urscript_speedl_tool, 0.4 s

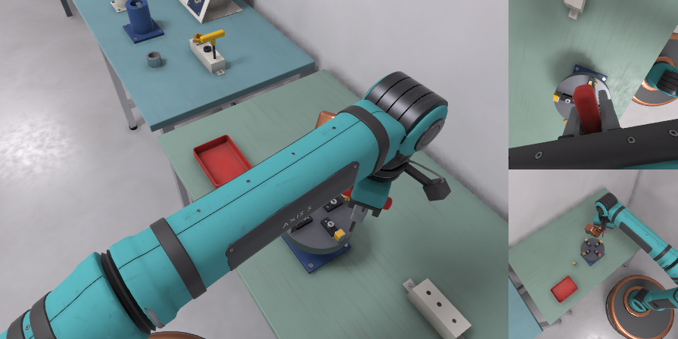R 181 542 340, -1 100 0, -41 0 -91, 17. Camera 779, 0 78 62, 100 0 0

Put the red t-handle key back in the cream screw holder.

speedl(in_tool([0.193, 0.005, 0.061, 0.00, 0.01, 1.55]), a=5)
rq_move(255)
